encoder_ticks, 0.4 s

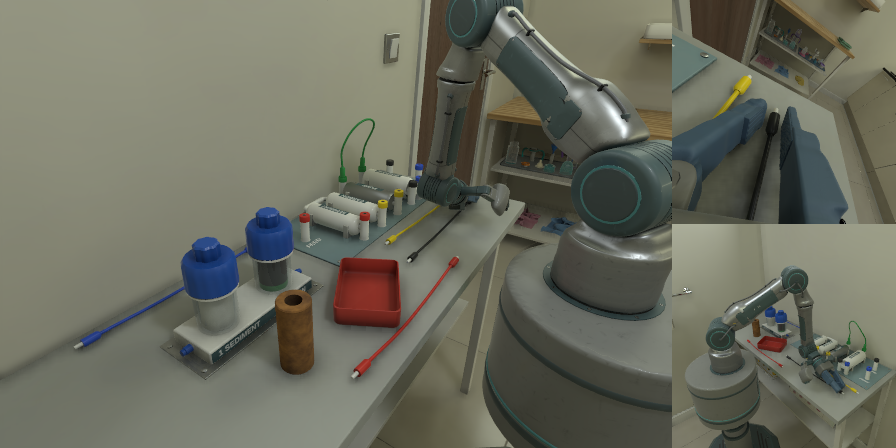R joints 5 52 123 -110 65 -19, 509 -257 23, 26 -88 -40, -90 -37 22, 23. Torso joints 150. Base. Camera -206 664 508, 75 -48 -46, -54 -84 0
2109,2640,3451,797,2785,1834,23,150,0,0,2048

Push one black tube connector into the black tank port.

2111,2646,3448,796,2779,1834,2,149,0,0,2048
